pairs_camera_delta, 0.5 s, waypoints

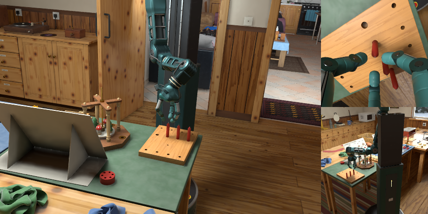R 38 49 1453, -5 92 38, 98 -3 21, 28, tips 0 -22 152, 19 11 152, -20 11 152. Base. Camera 1502, 5 -92 -38

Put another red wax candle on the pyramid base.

position x=-2 y=+33 z=+15 rotation rx=+0.5 ry=+0.1 rz=-0.2 grip=+1 thumb thumb_x=+0 thumb_y=+1 thumb_z=+0 index index_x=+0 index_y=+0 index_z=+0 middle middle_x=+0 middle_y=+0 middle_z=+0 | base forward=+0 left=+0 turn_left=+0.0
